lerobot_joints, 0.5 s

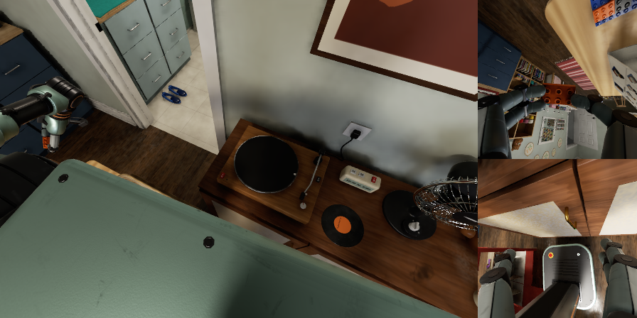R joints -42 3 81 70 -22 36, 174 -175 764, 48 34 -81, -1 -92 -39, 126, tips 0 -75 146, 12 74 147, -12 74 147. L joints -21 75 75 41 -89 42, 230 781 1084, -48 52 -70, -68 -73 -8, 34, tips 0 27 129, 12 -24 131, -12 -24 131. Torso joints 926. Base. Camera 121 26 1668, 44 17 -88, 37 -93 0
{"right_j1.pos": -41.9, "right_j2.pos": 2.5, "right_j3.pos": 81.4, "right_j4.pos": 69.8, "right_j5.pos": -21.9, "right_j6.pos": 35.7, "right_grip.pos": 100, "right_thumb_x.pos": 0.0, "right_thumb_y.pos": -74.9, "right_thumb_z.pos": 145.6, "right_index_x.pos": 11.5, "right_index_y.pos": 73.7, "right_index_z.pos": 146.7, "right_middle_x.pos": -11.5, "right_middle_y.pos": 73.7, "right_middle_z.pos": 146.7, "left_j1.pos": -20.9, "left_j2.pos": 74.8, "left_j3.pos": 74.5, "left_j4.pos": 41.4, "left_j5.pos": -89.5, "left_j6.pos": 41.7, "left_grip.pos": 27, "left_thumb_x.pos": 0.0, "left_thumb_y.pos": 27.0, "left_thumb_z.pos": 129.4, "left_index_x.pos": 11.5, "left_index_y.pos": -23.7, "left_index_z.pos": 130.9, "left_middle_x.pos": -11.5, "left_middle_y.pos": -23.9, "left_middle_z.pos": 130.9, "t1.pos": 926.0, "forward.pos": 0.0, "left.pos": 0.0, "turn_left.pos": 0.0}

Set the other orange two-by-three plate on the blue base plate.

{"right_j1.pos": -41.6, "right_j2.pos": 2.5, "right_j3.pos": 81.3, "right_j4.pos": 68.9, "right_j5.pos": -22.0, "right_j6.pos": 36.8, "right_grip.pos": 100, "right_thumb_x.pos": 0.0, "right_thumb_y.pos": -74.9, "right_thumb_z.pos": 145.6, "right_index_x.pos": 11.5, "right_index_y.pos": 73.6, "right_index_z.pos": 146.8, "right_middle_x.pos": -11.5, "right_middle_y.pos": 73.6, "right_middle_z.pos": 146.8, "left_j1.pos": -19.1, "left_j2.pos": 73.5, "left_j3.pos": 73.9, "left_j4.pos": 39.7, "left_j5.pos": -90.3, "left_j6.pos": 40.5, "left_grip.pos": 15, "left_thumb_x.pos": 0.0, "left_thumb_y.pos": 20.1, "left_thumb_z.pos": 126.4, "left_index_x.pos": 11.5, "left_index_y.pos": -17.7, "left_index_z.pos": 127.9, "left_middle_x.pos": -11.5, "left_middle_y.pos": -18.9, "left_middle_z.pos": 129.5, "t1.pos": 926.0, "forward.pos": 0.8, "left.pos": 0.0, "turn_left.pos": -0.3}
